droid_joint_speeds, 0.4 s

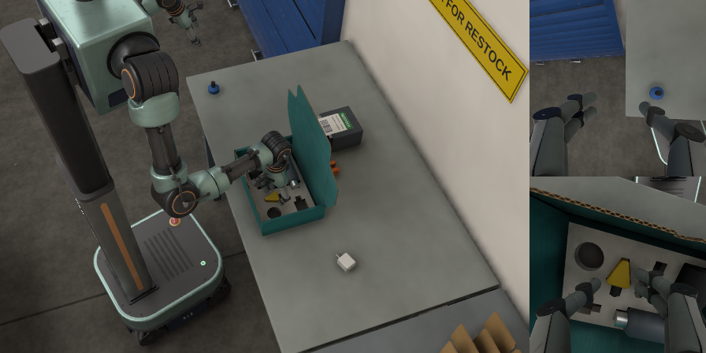R joints -12 16 100 16 -87 -90, 348 -323 48, 0 -1 -100, -4 100 -1, 46, tips 0 -32 146, 12 31 147, -12 31 147. L joints -10 15 123 9 -89 77, 441 298 199, 40 6 -91, -30 -93 -20, 58, tips 0 38 145, 12 -37 147, -12 -37 147. Torso joints 884. Base. Camera -202 -1075 1475, 32 47 -82, 83 -56 0

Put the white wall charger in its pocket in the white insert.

[-0.10, 0.40, 0.45, 0.27, -0.31, 0.67, 0.55, 0.000, 0.000, 0.000, 0.000, 0.000, 0.000, 0.000, 0.000, 0.000, 0.00, -0.01, 0.00, -0.01, 0.00, 0.00, 0.53, 0.000, 0.000, 0.000, 0.000, 0.000, 0.000, 0.000, 0.000, 0.000, 0.000, 0.000, 0.000, 0.000]
